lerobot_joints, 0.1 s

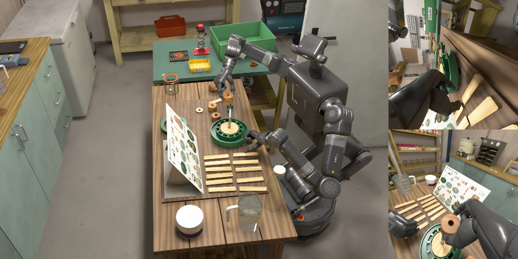R joints 115 54 -76 115 96 -69 60, 459 -107 282, -11 42 -90, 97 25 0, 31, tips 15 15 124, 15 77 125, 6 45 63, -10 42 56, -22 42 51. L joints 40 39 -33 131 66 -70 -60, 426 69 70, 64 -20 -74, 30 95 0, 16, tips 15 -25 125, 15 -69 125, 6 -44 74, -10 -41 66, -22 -39 60. Torso joints 196. Base. Camera 1033 1177 1286, -22 -72 -66, -95 32 -4
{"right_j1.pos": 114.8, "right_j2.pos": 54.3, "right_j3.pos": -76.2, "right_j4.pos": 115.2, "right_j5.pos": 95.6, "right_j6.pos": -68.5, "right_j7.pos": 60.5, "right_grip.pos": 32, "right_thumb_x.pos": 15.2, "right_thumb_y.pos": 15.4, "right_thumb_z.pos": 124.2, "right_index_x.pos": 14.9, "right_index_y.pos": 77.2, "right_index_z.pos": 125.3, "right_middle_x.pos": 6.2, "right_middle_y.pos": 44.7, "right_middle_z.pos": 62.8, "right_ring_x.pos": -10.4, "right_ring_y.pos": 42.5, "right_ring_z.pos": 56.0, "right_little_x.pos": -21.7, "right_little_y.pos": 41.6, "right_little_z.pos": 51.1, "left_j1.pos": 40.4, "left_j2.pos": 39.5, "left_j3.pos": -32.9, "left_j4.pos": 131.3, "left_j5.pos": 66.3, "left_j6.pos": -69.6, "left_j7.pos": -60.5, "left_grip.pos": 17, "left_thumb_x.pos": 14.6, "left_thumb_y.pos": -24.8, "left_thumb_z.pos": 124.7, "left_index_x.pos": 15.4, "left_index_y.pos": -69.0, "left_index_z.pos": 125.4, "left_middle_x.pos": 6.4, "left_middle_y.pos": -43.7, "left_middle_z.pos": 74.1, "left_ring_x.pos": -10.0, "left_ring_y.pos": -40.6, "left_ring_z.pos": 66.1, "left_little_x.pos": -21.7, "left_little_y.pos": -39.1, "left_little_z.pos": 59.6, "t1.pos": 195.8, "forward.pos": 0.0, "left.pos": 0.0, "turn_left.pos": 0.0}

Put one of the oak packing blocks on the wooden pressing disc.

{"right_j1.pos": 116.2, "right_j2.pos": 54.6, "right_j3.pos": -78.0, "right_j4.pos": 117.7, "right_j5.pos": 95.3, "right_j6.pos": -67.3, "right_j7.pos": 62.9, "right_grip.pos": 16, "right_thumb_x.pos": 16.1, "right_thumb_y.pos": 29.2, "right_thumb_z.pos": 122.3, "right_index_x.pos": 16.3, "right_index_y.pos": 62.7, "right_index_z.pos": 123.1, "right_middle_x.pos": 6.2, "right_middle_y.pos": 44.2, "right_middle_z.pos": 63.1, "right_ring_x.pos": -10.2, "right_ring_y.pos": 42.4, "right_ring_z.pos": 56.1, "right_little_x.pos": -21.3, "right_little_y.pos": 41.6, "right_little_z.pos": 51.0, "left_j1.pos": 40.7, "left_j2.pos": 39.4, "left_j3.pos": -32.8, "left_j4.pos": 131.4, "left_j5.pos": 66.3, "left_j6.pos": -69.8, "left_j7.pos": -60.3, "left_grip.pos": 17, "left_thumb_x.pos": 14.7, "left_thumb_y.pos": -24.7, "left_thumb_z.pos": 124.7, "left_index_x.pos": 14.6, "left_index_y.pos": -68.9, "left_index_z.pos": 126.0, "left_middle_x.pos": 6.3, "left_middle_y.pos": -43.6, "left_middle_z.pos": 74.2, "left_ring_x.pos": -10.0, "left_ring_y.pos": -40.6, "left_ring_z.pos": 66.2, "left_little_x.pos": -21.5, "left_little_y.pos": -39.1, "left_little_z.pos": 59.7, "t1.pos": 194.8, "forward.pos": -0.1, "left.pos": 0.1, "turn_left.pos": 0.0}
